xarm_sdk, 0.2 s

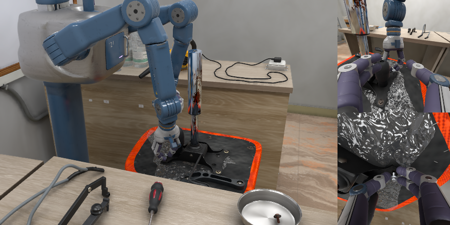R 437 -154 671, -12 23 -97, -75 -66 -6, 11, tips 0 -15 145, 12 13 146, -12 14 146. L 399 -23 797, 31 -94 -14, -95 -31 0, 50, tips 0 34 145, 12 -33 147, -12 -33 147. Camera 831 -1193 1364, -31 85 -42, 94 34 -2
right.set_servo_cartesian([437.2, -153.6, 671.2, -176.4, 14.6, -47.8])
right.set_gripper_position(77)
right.move_thumb(0.0, -14.6, 145.2)
right.move_index(11.5, 13.3, 146.0)
right.move_middle(-11.5, 14.5, 146.4)
left.set_servo_cartesian([399.0, -22.7, 797.3, -179.5, -81.9, -72.5])
left.set_gripper_position(336)
left.move_thumb(0.0, 34.1, 145.4)
left.move_index(11.5, -32.9, 146.6)
left.move_middle(-11.5, -33.0, 146.5)

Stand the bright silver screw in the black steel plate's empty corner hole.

right.set_servo_cartesian([437.5, -153.4, 667.6, -176.1, 14.7, -47.7])
right.set_gripper_position(56)
right.move_thumb(0.0, -12.9, 144.0)
right.move_index(11.5, 13.9, 145.7)
right.move_middle(-11.5, 11.5, 145.3)
left.set_servo_cartesian([399.1, -22.8, 797.3, -179.3, -81.8, -72.6])
left.set_gripper_position(338)
left.move_thumb(0.0, 34.4, 145.4)
left.move_index(11.5, -33.2, 146.7)
left.move_middle(-11.5, -33.3, 146.5)
